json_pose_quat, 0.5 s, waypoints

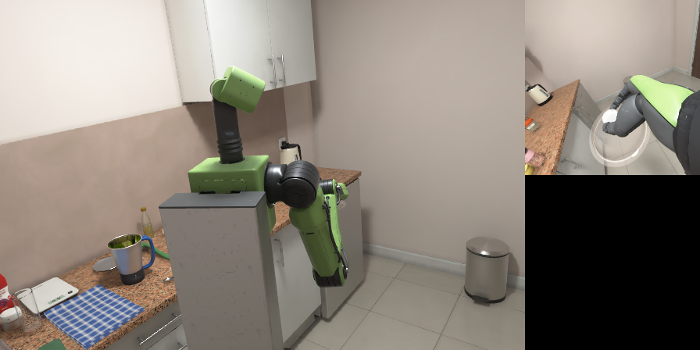R 577 -182 1152, 66 49 -57, 60 -80 0, 17, tips 15 23 125, 15 66 126, 7 45 63, -10 43 55. Base. Camera -882 -360 1703, 92 28 -29, 26 -96 -11
{"arm": {"position": [0.577, -0.182, 1.152], "rotation": [0.145, -0.842, -0.278, -0.438], "gripper": 0.017, "thumb": [0.015, 0.023, 0.125], "index": [0.015, 0.066, 0.126], "middle": [0.007, 0.045, 0.063], "ring": [-0.010, 0.043, 0.055]}, "base": [0.000, 0.000, 0.000]}

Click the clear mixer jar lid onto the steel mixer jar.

{"arm": {"position": [0.580, -0.182, 1.150], "rotation": [0.145, -0.843, -0.278, -0.437], "gripper": 0.002, "thumb": [0.017, 0.054, 0.114], "index": [0.021, 0.036, 0.114], "ring": [-0.011, 0.042, 0.056]}, "base": [-0.001, 0.000, 0.058]}
